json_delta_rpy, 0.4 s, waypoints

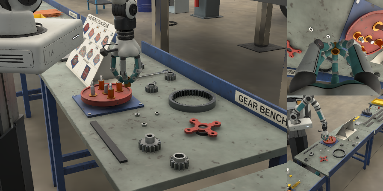R 266 365 140, 1 -1 -100, 6 100 -1, 19, tips 0 -17 145, 17 -6 145, 10 14 145, -10 14 145, -16 -5 144. Base. Camera 544 -899 584, -16 92 -37, 99 16 -2

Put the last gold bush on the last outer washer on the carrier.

{"arm": {"position": {"x": -152.6, "y": 68.0, "z": 5.4}, "rotation": {"roll": 0.1, "pitch": 0.4, "yaw": 0.0}, "grip": 0.02, "thumb": {"thumb_x": 0.0, "thumb_y": 8.5, "thumb_z": -4.4}, "index": {"index_x": -12.0, "index_y": 3.3, "index_z": -6.3}, "middle": {"middle_x": -8.0, "middle_y": -10.7, "middle_z": -7.2}, "ring": {"ring_x": 6.6, "ring_y": -9.4, "ring_z": -5.8}, "little": {"little_x": 12.6, "little_y": 4.4, "little_z": -7.3}}, "base": {"forward": 0.0, "left": 0.1, "turn_left": 0.0}}
